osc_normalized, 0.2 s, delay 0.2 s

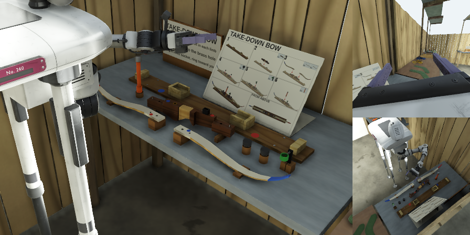R 661 -145 1219, 39 -90 19, -91 -34 24, 110. Base. Camera -317 -922 1682, 62 58 -53, 69 -73 1

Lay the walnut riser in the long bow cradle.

[0.189, 0.117, -0.246, 0.267, 0.083, 0.149, -1.00, 0.000, 0.000, 0.000]
